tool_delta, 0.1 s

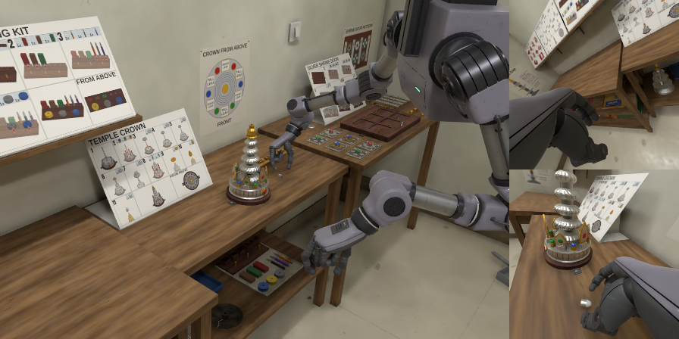R 147 846 1700, 14 90 -40, -99 8 -14, 23, tips 15 20 124, 23 72 125, 5 44 74, -11 40 66, -27 37 59. L 194 691 883, -6 100 -6, 100 5 -4, 40, tips 15 -19 124, 23 -75 125, 5 -74 125, -11 -40 66, -27 -38 59. Base. Camera 888, 2 45 89, 100 -5 0

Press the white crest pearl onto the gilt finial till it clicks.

R499500499500499500499t500500500i500500500m500500499r500500500l500500500 L500500500500500500501t500500500r500500500l500500499 B500500500
